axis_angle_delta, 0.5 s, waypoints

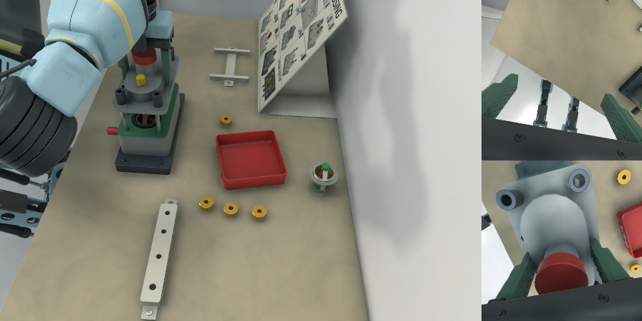R 407 -279 175, 1 0 -100, 92 -38 1, 68. L 472 82 233, 0 0 -100, 0 -100 0, 110. Base. Camera 338 -942 661, 26 61 -75, 94 -33 5

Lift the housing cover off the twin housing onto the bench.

right position: 2.8 -19.1 -1.4; rotation: 0.61 0.74 0.28 0.2; gripper: 5.5
left position: 0.0 0.0 0.0
base: 0.0 0.0 0.0
